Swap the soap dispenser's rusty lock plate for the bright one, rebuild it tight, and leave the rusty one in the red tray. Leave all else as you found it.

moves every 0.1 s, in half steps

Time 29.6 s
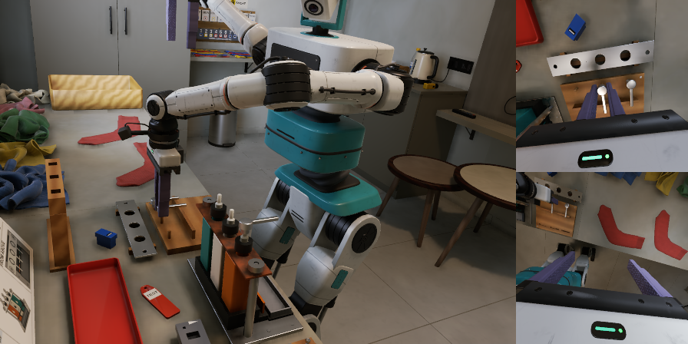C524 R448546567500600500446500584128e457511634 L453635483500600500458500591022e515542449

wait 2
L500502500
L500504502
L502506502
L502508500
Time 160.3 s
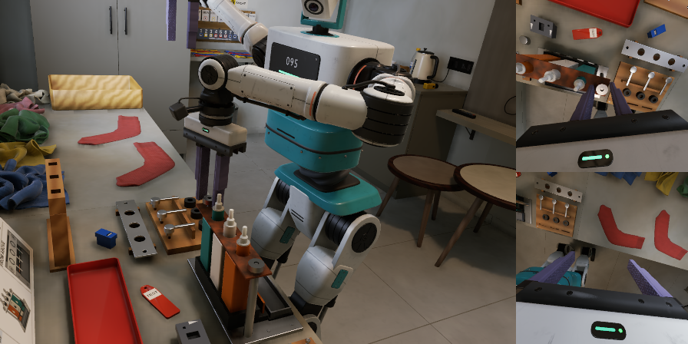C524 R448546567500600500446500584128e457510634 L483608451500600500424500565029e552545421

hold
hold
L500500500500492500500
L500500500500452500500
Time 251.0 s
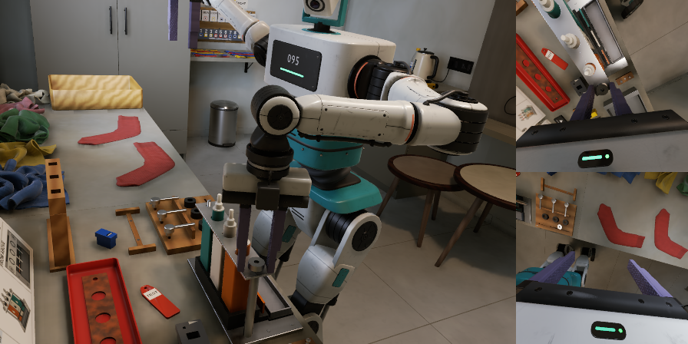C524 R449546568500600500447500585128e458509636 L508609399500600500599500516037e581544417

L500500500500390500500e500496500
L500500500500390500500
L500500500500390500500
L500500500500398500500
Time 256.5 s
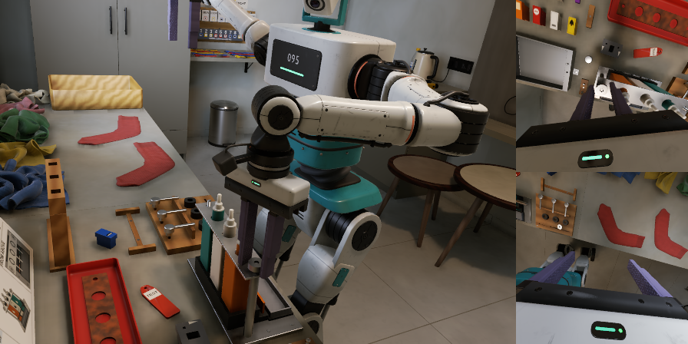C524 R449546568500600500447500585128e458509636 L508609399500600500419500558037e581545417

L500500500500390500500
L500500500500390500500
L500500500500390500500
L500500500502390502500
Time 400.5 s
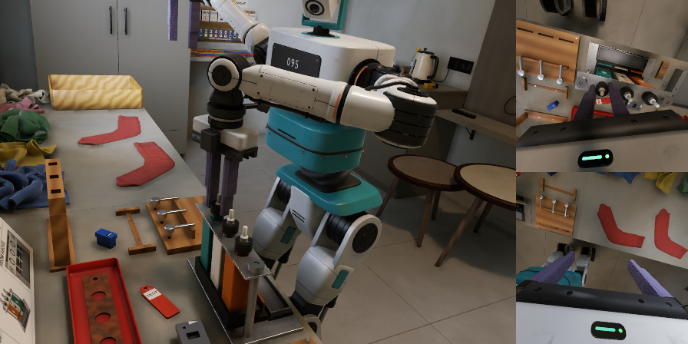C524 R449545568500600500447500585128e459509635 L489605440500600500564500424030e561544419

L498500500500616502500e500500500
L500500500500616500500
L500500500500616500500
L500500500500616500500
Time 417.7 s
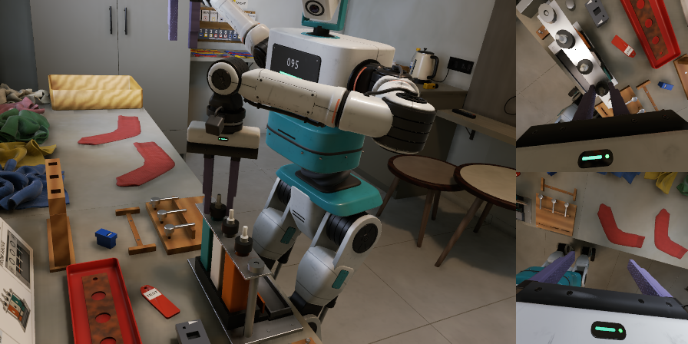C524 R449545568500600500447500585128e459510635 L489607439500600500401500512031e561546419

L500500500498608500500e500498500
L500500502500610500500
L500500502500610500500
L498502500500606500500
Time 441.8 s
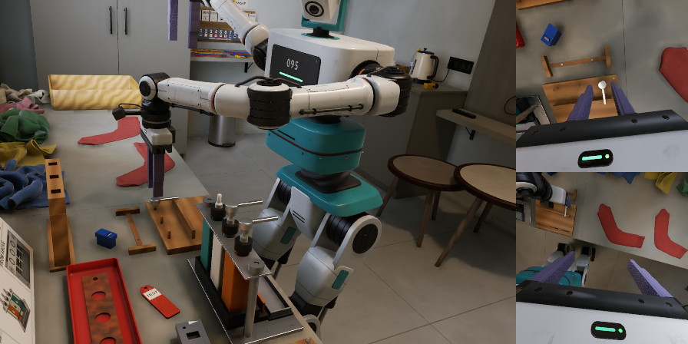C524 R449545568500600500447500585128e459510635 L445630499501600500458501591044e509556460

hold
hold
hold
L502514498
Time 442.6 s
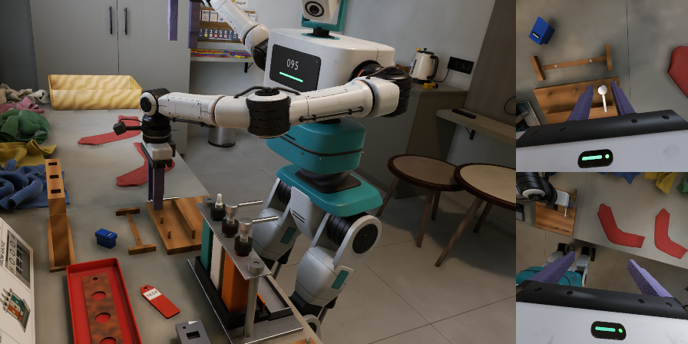C524 R449545568500600500447500585128e459510635 L446639499500600500458500591044e509560460

L500506500
L500500500
hold
L500500500500500500460
L500500500500500500460
L500500500500500500460
hold
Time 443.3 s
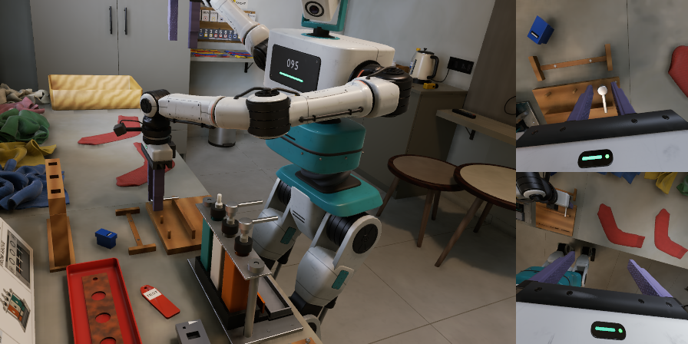C524 R449545568500600500447500585128e459510635 L446639499500600500458500591035e509560461

L500500500500500500464
hold
L500496498
L500480498
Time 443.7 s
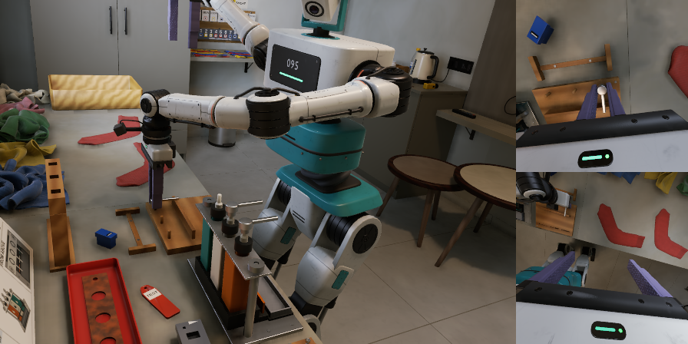C524 R449546568500600500447500585128e459510635 L446639499500600500458500591022e509560460

L500462498
L500444498
L504428497
L520420474
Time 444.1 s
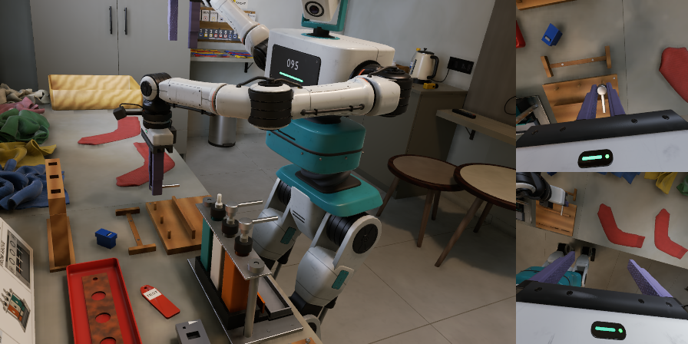C524 R449546568500600500447500585128e459510635 L446627499500600500458500591022e509554459

L537420450
L550422432
L559424425
L559426421
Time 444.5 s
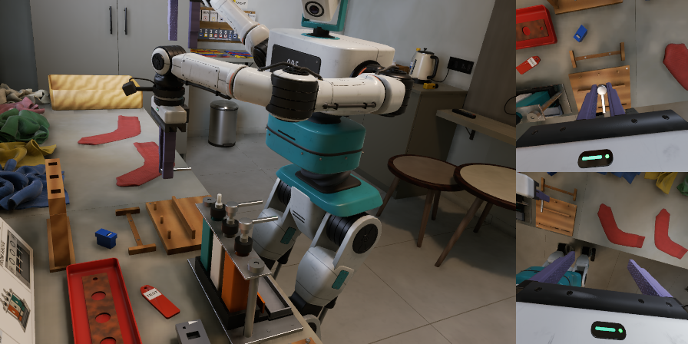C524 R449545568500600500447500585128e459510635 L454611487499600500458500591022e519545444

L559426419
L561426419
L561430419e571464453
L564442414
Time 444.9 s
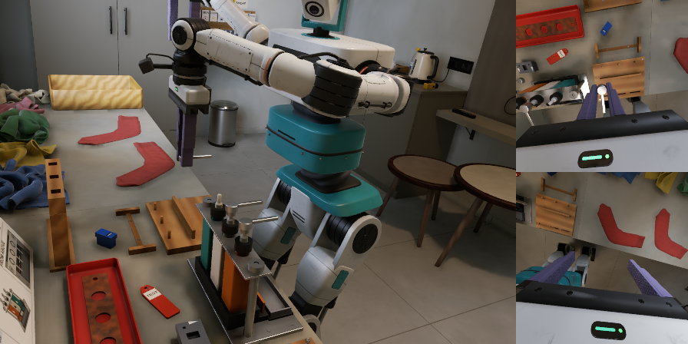C524 R449546568500600500447500585128e459510635 L469593467499600500458500591022e535537431

L567456408
L569474404
L569492406498498498500
L555516425
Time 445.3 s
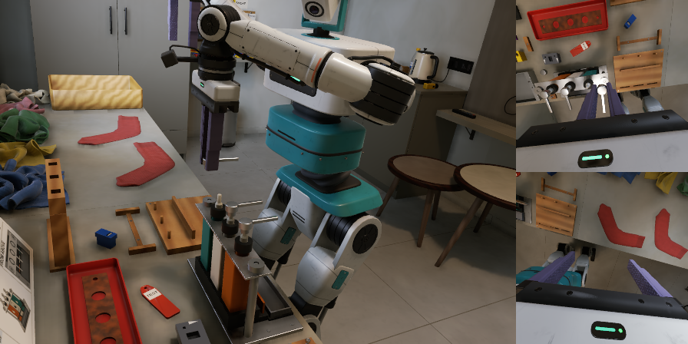C524 R449545568500600500447500585128e459510635 L484586446500600500457500590022e553537422

L537534449
L518538474
L505532493500500500500
L500518500
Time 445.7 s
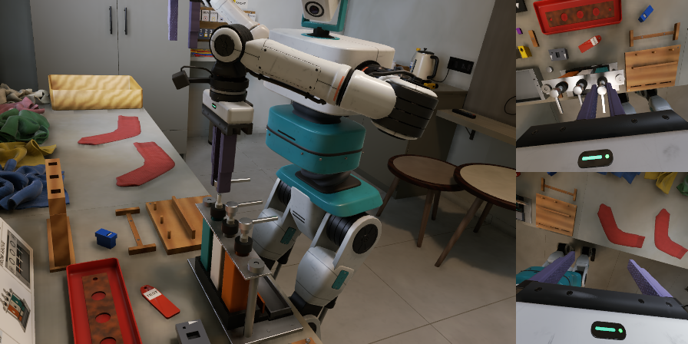C524 R449545568500600500447500585128e459510635 L489594439500600500457500590022e560541419

hold
hold
L500502502500494500500
L499504504500492500500
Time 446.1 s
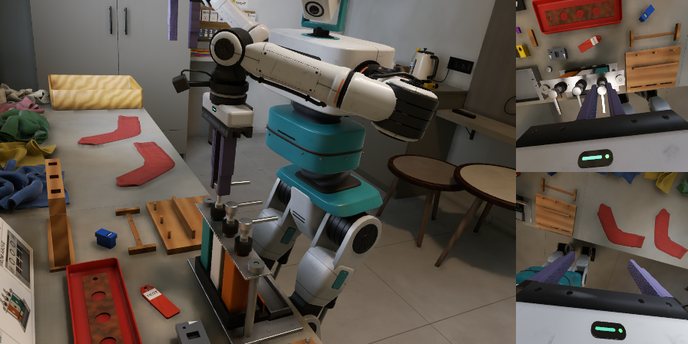C524 R449545568500600500447500585128e459510635 L489594439500600500455500590022e560541419

L500504502500494500500
L500504500
L500506500
L500506500
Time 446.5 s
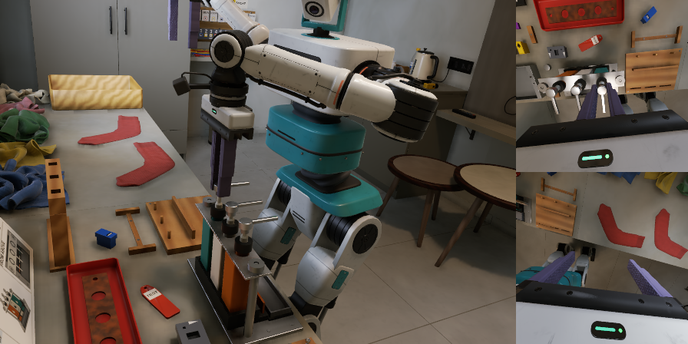C524 R449545568500600500447500585128e459510635 L489595440500600500453500588022e560541419

L500506500
L500508500
hold
hold
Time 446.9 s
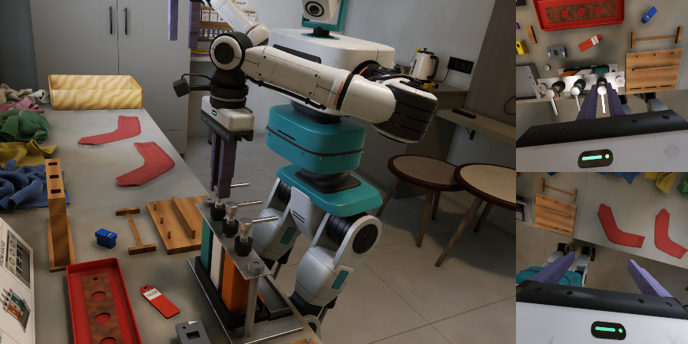C524 R449545568500600500447500585128e459510635 L489596440500600500453500588022e560542419

L500518500
L500530500
L502534500
L502538500
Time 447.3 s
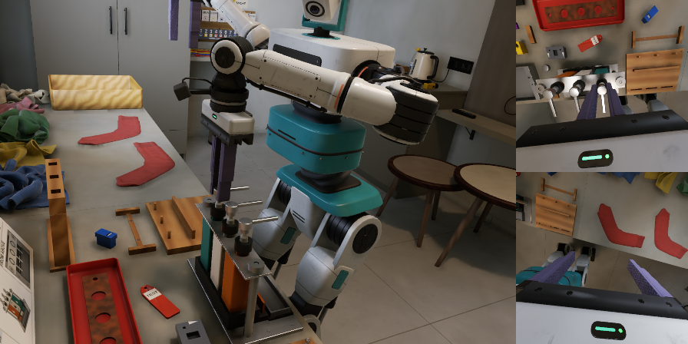C524 R449545568500600500447500585128e459510635 L489598440499600499453500588022e561543419

hold
L502530500
L502520500e500500500
L502508500e502492500
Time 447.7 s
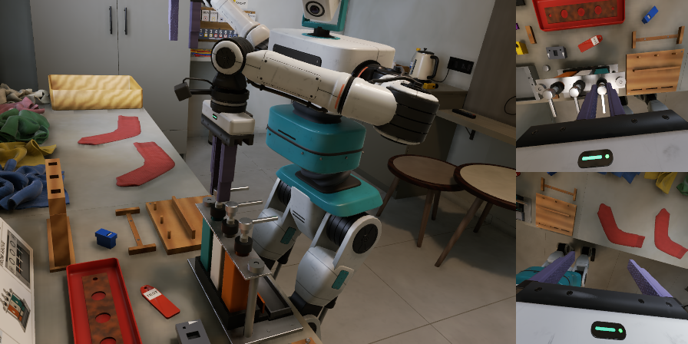C524 R449546568500600500447500585128e459510635 L489598440499600499453500588022e561542419

L500500500e500498500
L500496500e500498500
L500494500
hold
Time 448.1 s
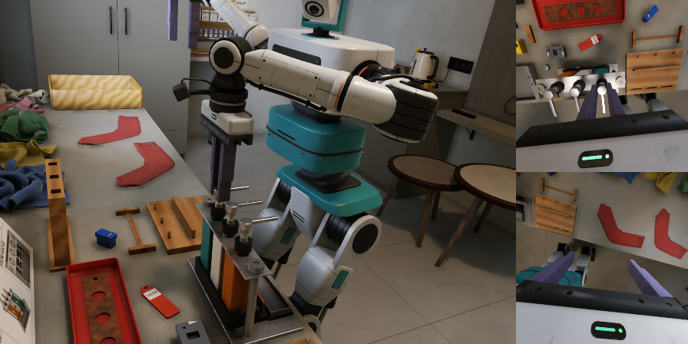C524 R449545568500600500447500585128e459510635 L489598440500600500453500588022e561542419

hold
L500500500
hold
hold
hold
L500500500500500500530
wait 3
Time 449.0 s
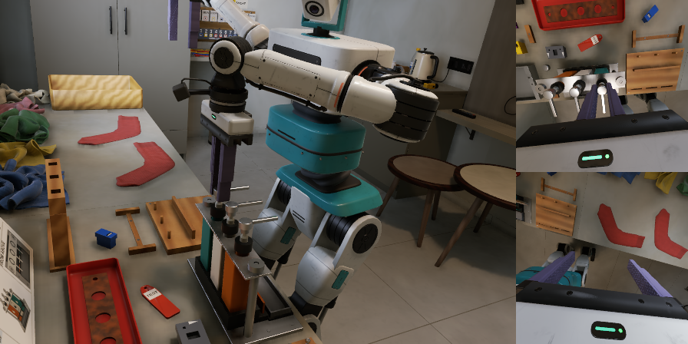C524 R449545568500600500447500585128e459510635 L489598440500600500453500588025e561541419

hold
hold
L500492500
L500470500
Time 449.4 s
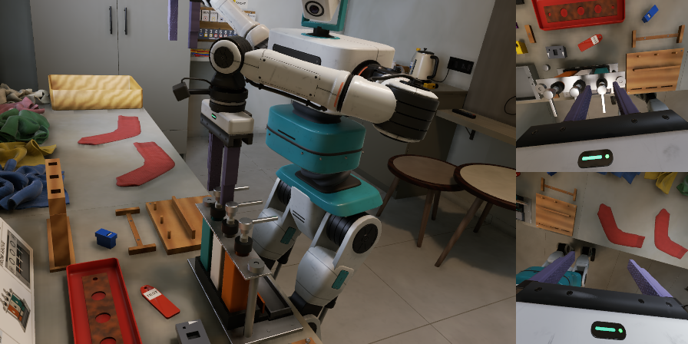C524 R449545568500600500447500585128e459510635 L489597439500600500453500588052e561541419

L504448503
L511434506
L525434511
L547444523e534470499
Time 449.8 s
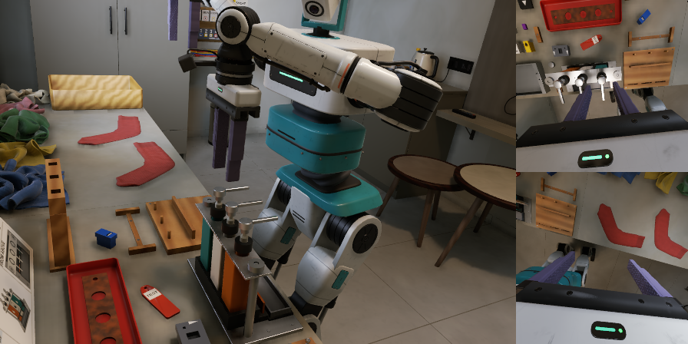C524 R449546568500600500447500585128e459510635 L492584441500600500453500588052e561536420

L566454531e551466499
L574460534e553476499
L568468533e547488498
L555476528
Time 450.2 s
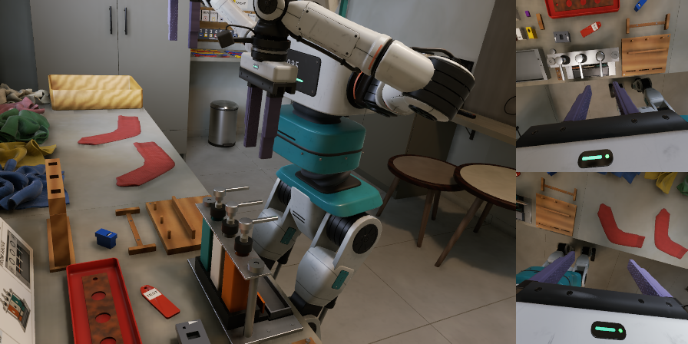C524 R449545568500600500447500585128e459510635 L507575448499600500453500588052e573531419

L536484517
L517492508
hold
hold
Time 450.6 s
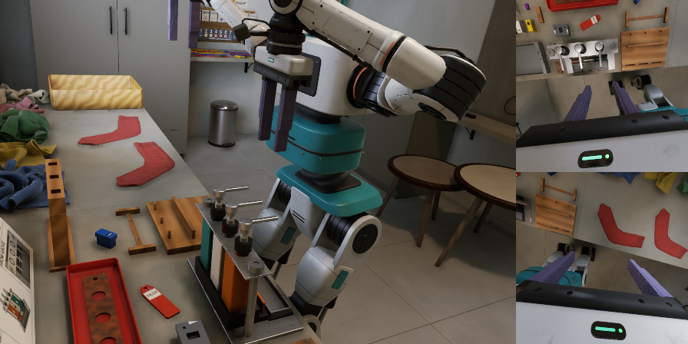C524 R449545568500600500447500585128e459510635 L512572450500600500453500588052e575531419

hold
hold
hold
hold
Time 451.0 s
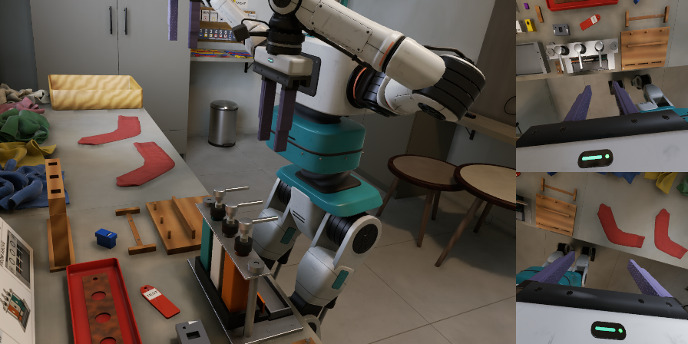C524 R449545568500600500447500585128e459510635 L512572450500600500453500588052e575531419

hold
hold
hold
hold
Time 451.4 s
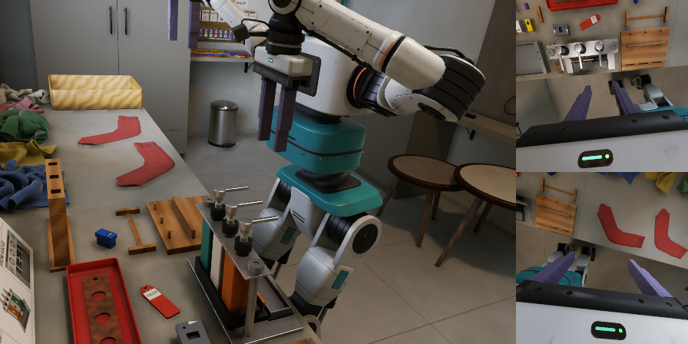C524 R449545568500600500447500585128e459510635 L512572450500600500453500588052e575531419

done
